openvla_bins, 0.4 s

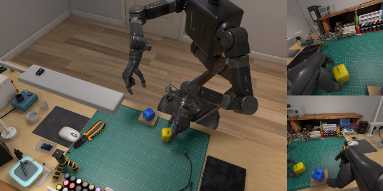R -31 -33 1058, 36 88 31, -77 47 -44, 42, tips 15 8 124, 15 85 125, 6 44 74, -10 40 66, -22 40 59. L 127 168 1033, -38 71 59, -3 -65 76, 41, tips 15 -8 124, 15 -85 126, 6 -44 73, -10 -39 63, -22 -39 58. Camera 929, 2 -67 -74

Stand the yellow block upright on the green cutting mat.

128 128 128 128 128 128 110 128 128 128 128 128 128 128 128 128 128 128 128 128 128 128 143 99 73 128 128 128 110 128 128 128 128 128 128 128 128 128 128 127 129 128 128 128
